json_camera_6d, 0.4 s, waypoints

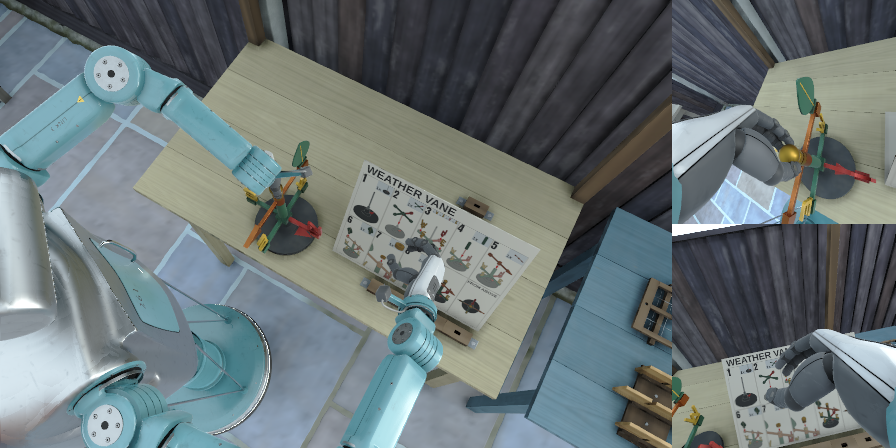R 129 56 974, -41 -38 83, 84 -51 18, 30, tips 15 24 124, 24 69 125, 7 69 125. L -136 -82 1124, 14 52 84, 33 78 -53, 23, tips 16 -27 124, 24 -65 125, 6 -65 125. Base. Camera 1266, -1 -35 -94
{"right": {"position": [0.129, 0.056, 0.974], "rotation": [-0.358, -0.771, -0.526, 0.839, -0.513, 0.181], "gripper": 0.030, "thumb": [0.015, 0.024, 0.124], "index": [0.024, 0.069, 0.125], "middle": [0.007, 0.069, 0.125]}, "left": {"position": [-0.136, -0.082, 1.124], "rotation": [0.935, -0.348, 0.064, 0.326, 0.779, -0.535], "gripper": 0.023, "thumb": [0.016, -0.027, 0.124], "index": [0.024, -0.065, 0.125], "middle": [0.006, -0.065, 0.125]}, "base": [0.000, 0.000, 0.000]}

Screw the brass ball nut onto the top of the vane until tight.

{"right": {"position": [0.129, 0.056, 0.974], "rotation": [-0.358, -0.771, -0.526, 0.839, -0.513, 0.181], "gripper": 0.030, "thumb": [0.015, 0.024, 0.124], "index": [0.024, 0.070, 0.125], "middle": [0.007, 0.069, 0.125]}, "left": {"position": [-0.136, -0.082, 1.124], "rotation": [0.846, 0.475, -0.242, -0.529, 0.691, -0.493], "gripper": 0.008, "thumb": [0.016, -0.037, 0.122], "index": [0.023, -0.058, 0.124], "middle": [0.006, -0.061, 0.123]}, "base": [0.000, 0.000, 0.000]}
